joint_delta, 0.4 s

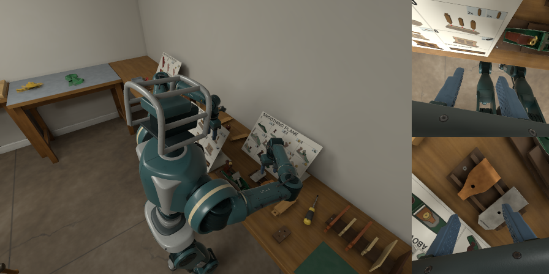R joints 81 14 -93 64 -97 83 -11, 556 -78 941, 0 -3 -100, -88 47 -2, 64. L joints 130 52 -118 126 -68 82 61, 349 199 1122, 0 1 -100, -10 -100 -1, 50. Torso joints 469. Base. Camera -166 -477 1826, 44 62 -65, 82 -57 0

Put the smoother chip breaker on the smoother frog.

R493461519485495508914500 B500500500
